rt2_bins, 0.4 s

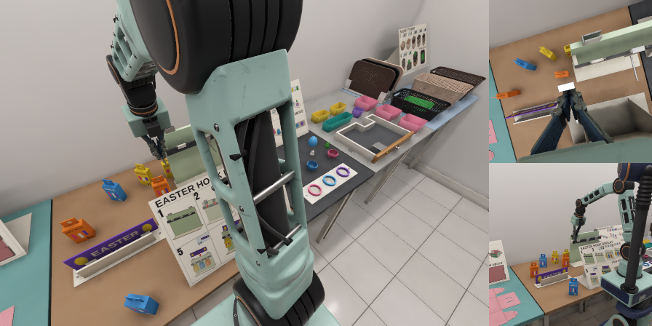R 535 48 274, 23 1 -97, 1 -100 -1, 3. Base. Camera -12 90 694, 60 -40 -70, -55 -83 0

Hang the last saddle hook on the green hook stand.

0 152 67 122 128 128 128 255 128 128 128
